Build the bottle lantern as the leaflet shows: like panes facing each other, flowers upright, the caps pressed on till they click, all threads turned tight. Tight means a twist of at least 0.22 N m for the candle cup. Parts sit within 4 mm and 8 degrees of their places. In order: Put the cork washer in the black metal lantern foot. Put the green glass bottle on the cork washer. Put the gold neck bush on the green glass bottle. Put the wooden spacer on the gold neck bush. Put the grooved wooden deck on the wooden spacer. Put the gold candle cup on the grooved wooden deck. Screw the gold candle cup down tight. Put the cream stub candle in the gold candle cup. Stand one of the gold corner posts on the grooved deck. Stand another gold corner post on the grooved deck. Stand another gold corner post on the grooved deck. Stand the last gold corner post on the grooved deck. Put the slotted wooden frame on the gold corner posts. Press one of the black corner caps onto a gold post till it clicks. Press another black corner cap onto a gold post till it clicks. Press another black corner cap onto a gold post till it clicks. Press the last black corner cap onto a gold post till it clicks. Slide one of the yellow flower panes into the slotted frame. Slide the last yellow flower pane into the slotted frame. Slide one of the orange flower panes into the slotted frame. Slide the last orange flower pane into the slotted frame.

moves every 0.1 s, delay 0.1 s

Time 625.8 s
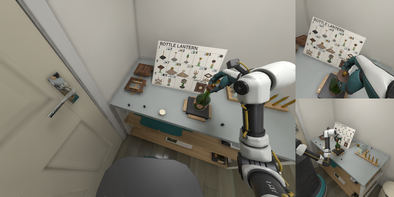C554 R580600335470595512532498595036t515521624i525571626m506573625r490543556l478542551e595614251 E504546

Rt500498500i499502500m500502500
Rt500496500i499504500m500505500
Rt500494500i500509499m500507500r500499502l500499501
Ri500507499r500496504l501498505
Rt500498500i500504500m500501501r500499505l500499503
Rr500499503l501498504
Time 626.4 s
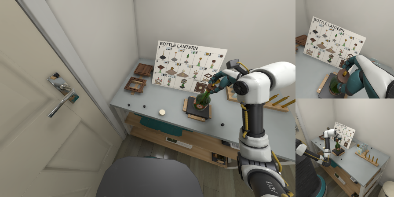C554 R580601335470595512532498595051t515514624i524580625m506580625r490542558l478541553e595614251 E504546

R499493499i500499500m500499500r500501504l501498503
R499483500
R499475500r500501503l500500502
R499472500r500500502
R499477499l500500501
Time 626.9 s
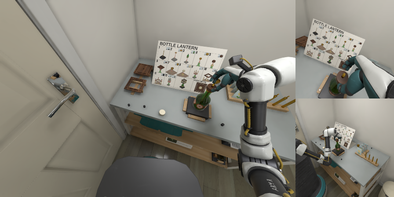C554 R580596335470595512532498595050t515514624i524579625m506579625r490541563l479538558e595612254 E504546

R498484499r500499501l500500501
Rr500499501
hold
R499498499r500500501
Rr500500501
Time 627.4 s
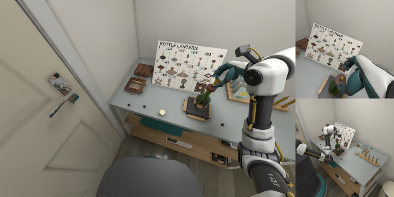C554 R580590335470595512532498595050t515514624i524579625m506579625r490541565l478539559e596609259 E504546

hold
R500498500500499499500
R506494502500495498500
R514490503499491497500
R522485501499486495500
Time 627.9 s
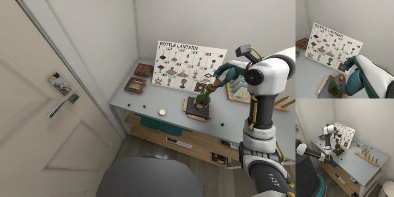C554 R581589335471595511529498596050t515514624i524579625m506579625r490540566l478539559e597608258 E504546

R525482499499483495500
R525480495499481494500
R522481492499481494500
R520481488499481494500
R519481485499481494500
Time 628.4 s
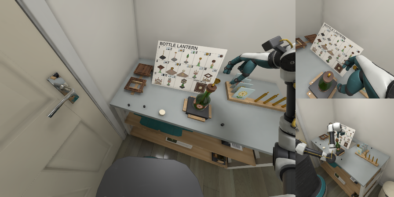C554 R593582334478597502502499600050t515514624i524579625m506579625r490540566l478539559e612593253 E504546

R518481483499482494500
R517481481499482494500
R515481479498481494500
R514481477498481494500
R514481475498481494500
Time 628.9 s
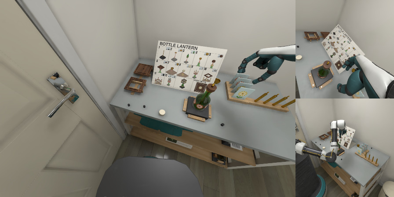C554 R601575327487599495475502597050t515514624i524579625m506579625r490540566l478539559e621579247 E504546

R513481474499481494500
R513482472499481494500
R512482472499481494500
R510484474498484495500
R508486479498487496500
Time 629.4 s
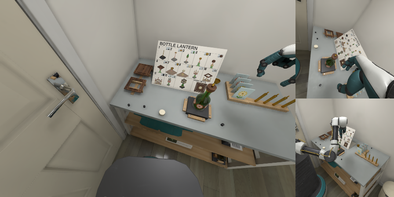C554 R610566314501600490444509582050t515514624i524579625m506579625r490540566l478539559e626568240 E504546

R504491486499492497500
R502495493
R499497497
hold
R499498500500500500500
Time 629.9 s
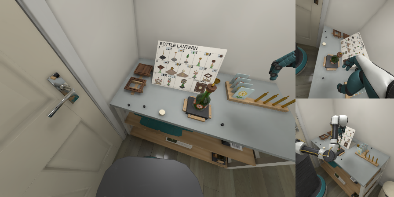C554 R613563308507599490434512574050t515514624i524579625m506579625r490540566l478539559e627564238 E504546

R499498500
hold
B500500502
B501500508
B501501518
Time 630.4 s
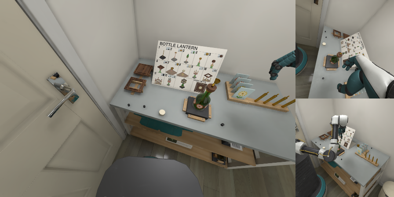C554 R613563308506599489434512574050t515514624i524579625m506579625r490540566l478539559e627565238 E504546

B502501529
B503502538
B504502547
B504503555
B504503563
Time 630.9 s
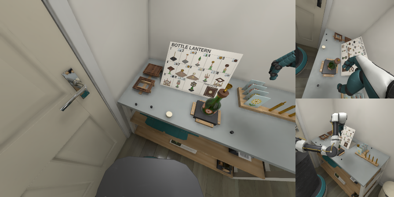C554 R612563308506599490434512574050t515514624i524579625m506579625r490540566l478539559e627565239 E504546

B505503570
B505504576
B506504580
B506504583
B506504584
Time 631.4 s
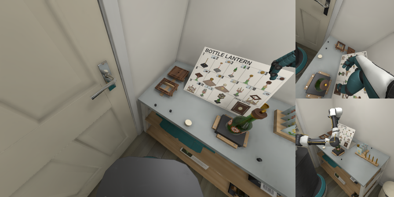C554 R612563308506599489434512574050t515514624i524579625m506579625r490540566l478539559e627565239 E504546

B506504586
B506504586
B506504585
B506504582
B506504579
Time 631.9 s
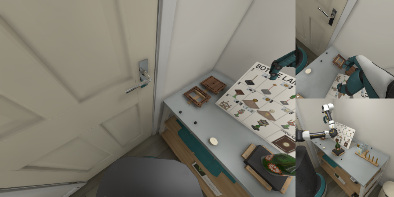C554 R612563308506599489434512574050t515514624i524579625m506579625r490540566l478539559e627565238 E504546

B505504574
B505504568
B504503560
B504502553
B503502545
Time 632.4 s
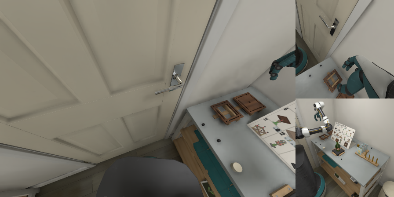C554 R613563308507599489434512574050t515514624i524579625m506579625r490540566l478539559e627565238 E504546

B503502535
B502501526
B501500516
hold
hold
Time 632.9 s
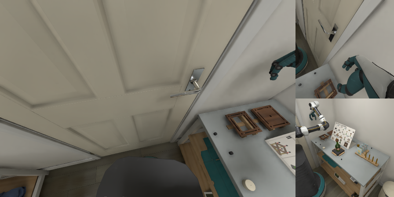C554 R613563308507599489434512574050t515514624i524579625m506579625r490540566l478539559e627565238 E504546

hold
hold
hold
E498500
E484500
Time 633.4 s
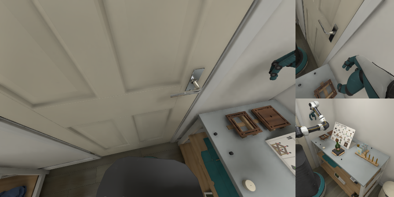C554 R613563308506599489434512574050t515514624i524579625m506579625r490540566l478539559e627565238 E504546

E458500
E425500
R499498499 E392500
E366500
E347500
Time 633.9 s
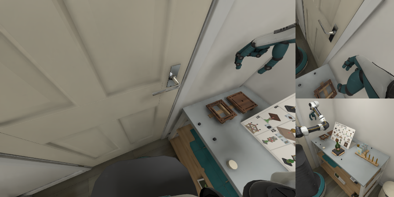C554 R590563332509599491418512556050t515514624i524579625m506579625r490540566l478539559e620565268 E490546

E338500
E339500
E350500
E371500
E400500
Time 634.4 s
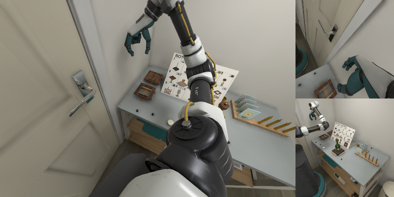C551 R488564362512599500403512481050t515514624i524579625m506579625r490540566l478539559e555566340 E444546

E436500
hold
hold
hold
hold
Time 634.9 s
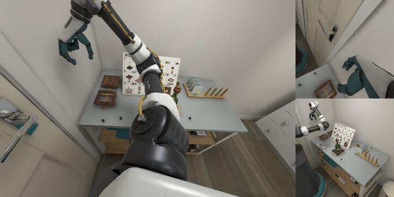C548 R442565349512599505416512448050t515514624i524579625m506579625r490540566l478539559e513567351 E424546

hold
hold
R500510508502495499500
R499523519504490498500
R498536529506485498500
R499542534507483498500
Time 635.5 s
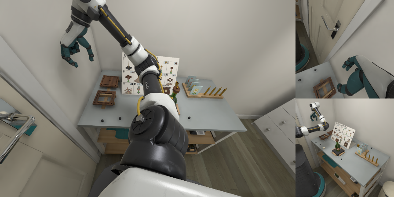C548 R440569352512599508419514443050t515514624i524579625m506579625r490540566l478539559e511568351 E423546

R501545535508482498500
R502547535508482498500
R502547534508482499500
R503548533508482500500
R503549533508482500500
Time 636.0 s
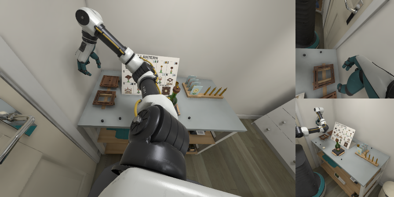C548 R440591369511597522439524424050t515514624i524579625m506579625r490540566l478539559e509576349 E423546

R504549533508482500500
R504548533508482500500
R505547534509481499500
R506546534508481498500
R505545533508480497500
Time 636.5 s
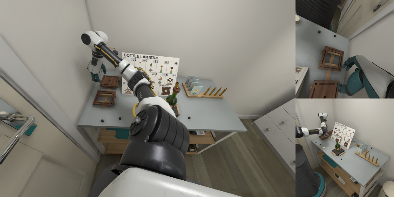C548 R441618389502593537467536413050t515514624i524579625m506579625r490540566l478539559e504586345 E423546

R505540530506480496500
R504535525505480494500
R503526517503482493500
R502518510502485493500
R501508504502491495500
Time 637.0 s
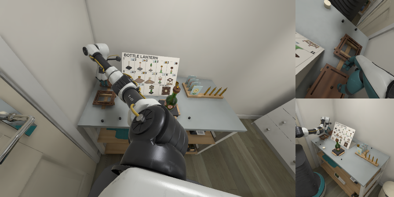C548 R443636402497590543498543410050t515514624i524579625m506579625r490540566l478539559e487590338 E423546

hold
R502497499501499499500
R502497498
hold
hold
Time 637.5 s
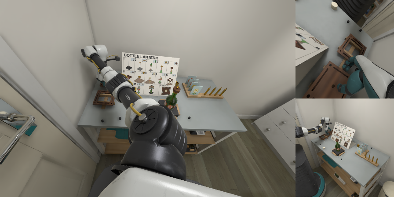C548 R443638403497590544505544410050t515514624i524579625m506579625r490540566l478539559e480587337 E423546

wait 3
R502497497
hold
R502497497
hold
hold
R502504498
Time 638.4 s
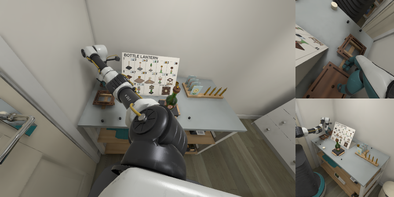C548 R443638403498590544505544410050t515514624i524579625m506579625r490540566l478539559e481588337 E423546

R503511498
R502515498
R502512498
R501508499
R502506500502500500500
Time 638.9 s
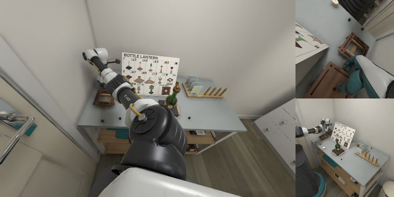C548 R444643403498590544505544410050t515514624i524579625m506579625r490540566l478539559e480588336 E423546

R501504501503500501500
R502503501505501500500
R502500501507501501500
R502499500509500500500
R501497499510500501500
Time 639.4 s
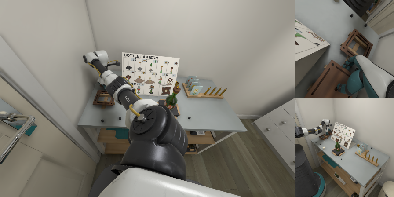C548 R444646404498587549504549413050t515514624i524579625m506579625r490540566l478539559e482591336 E423546

R501497498512500501500
R501497498513500501500
R501497498514500501500
R501496499514500501500
R501497498513500501500
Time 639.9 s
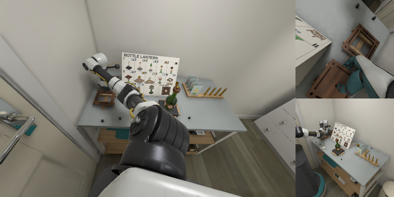C548 R444645405497576565504565424050t515514624i524579625m506579625r490540566l478539559e494601335 E423546

R501497499512500500500
R500497499511500500500
R500497500509500500500
R501496499506499501500
hold
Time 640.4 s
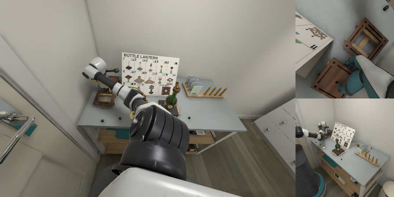C548 R443644406496562578503578438050t515514624i524580625m506579625r490540566l478539559e501605334 E423546

R501497499501500500500
hold
hold
Ri500499500
hold
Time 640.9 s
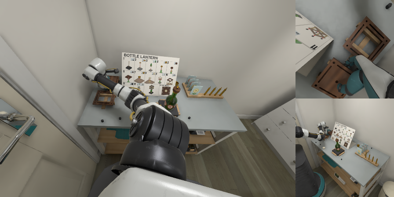C548 R443644406496560580503580440050t515514624i524580625m506579625r490540566l478539559e502606333 E423546

hold
R501498500
hold
R500498500
hold
Ri499499501
hold
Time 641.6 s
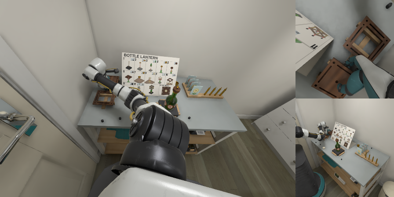C548 R443644406496560580503580440050t515514624i524579625m506579625r490540566l478539559e501606333 E423546

R501498499
R501500499502500500500i500499500
R501501499
R501501500502500500500
hold
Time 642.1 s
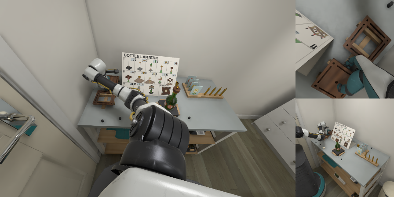C548 R443644406496559581503581441049t515514624i523579626m506577625r490540566l478539559e501606333 E423546

R501500502501500500500i500500499m501503501
R501498502
R501495501m501504501
R502492501499500500500m500504501
R501490500i501500500
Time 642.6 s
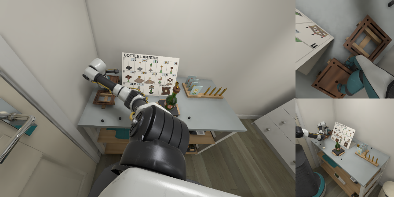C548 R443644407495559581503581441049t515514624i523579625m507578625r490540566l478539559e501606333 E423546

R501490499499500500500m500501500
Rm500499499
hold
R501498499m500499500
hold
Rt500505500m500495500
R501498498
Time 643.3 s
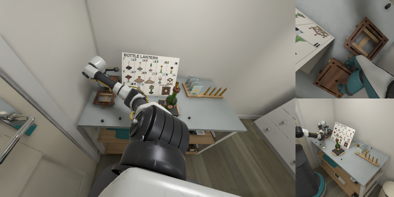C548 R443641407496560580503580440050t515514624i524579625m507580625r490540566l478539559e501605334 E423546

R501497497t500505500m500495500
R501497497t500504500m500501500
R501497497t500504500
R501497497
R501497497t500504500
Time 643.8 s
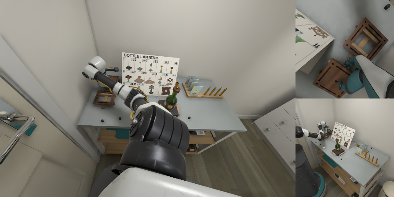C548 R443641407496560580503580440043t515520624i524579625m507577626r490540566l478539559e501605334 E423546

R501496497
R501497497t500503500
Rt500503500
R501497498t500503500
Rt500503500
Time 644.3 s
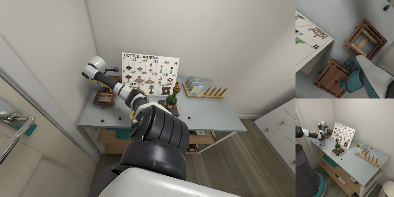C548 R443641406496560580503580440038t515525624i524579625m507578626r490540566l478539559e502605334 E423546

R501496499t500503500
R501495500t500503500
R501492502501500500500t500503500
R501489503503500500500t500503500
R500487505504500500500
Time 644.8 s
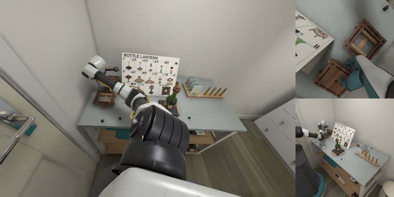C548 R443640406496560580503580440034t515530624i524579625m507578626r490540566l478539559e502605334 E423546

R500486505504500501500t500502500
R500484505504500501500t500502500
R501481503505500500500t500503500
R501477500506500500500
R501474499506500500500t500503500
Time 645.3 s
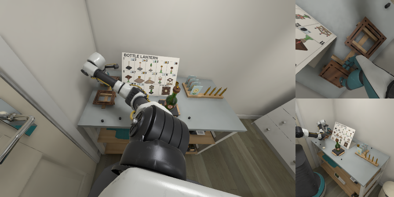C548 R443633409495554584503584446030t515534624i524579625m507578625r490540566l478539559e502603335 E423546

R501473499506500500500
R501474500505500500500t499502500
R500477499504500501500t499503500
R500484499
R501489499502500500500t500503500
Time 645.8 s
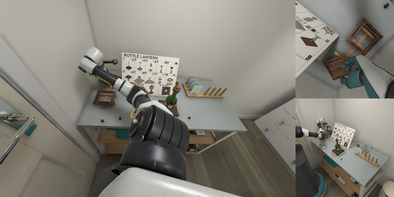C548 R443623410495547588503588453027t515537624i524579625m507578625r490540566l478539559e503601337 E423546

Rt500503500
Rt500503500
Rt500503500
Rt500502499i499497500m500497500
Rt501510496i499493500m499493499r500500498l501501499
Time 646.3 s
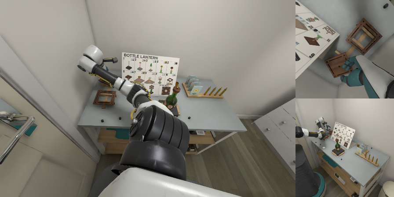C548 R443620410495545589502589455022t515542624i524579625m507578625r490540566l478539559e503601337 E423546

Rt500501500i500495500m500495500r499500500l501500501
Ri500495500m500495500
Ri500496500m500496500r500500501l500500501
Ri500496500m500495500
Ri500496500m500495500
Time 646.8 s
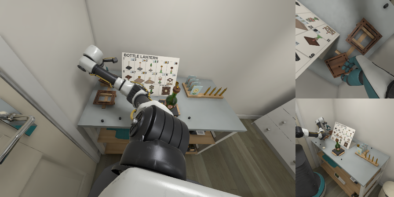C548 R443620410495545589502589455012t515544624i524571625m506570625r490540566l479539560e504601337 E423546

Ri500496500m500495500
Ri500496500m500495500
Ri500496500m500495500
Rt500499500i500496500m500495500
Rt500498500i500496500m500495500
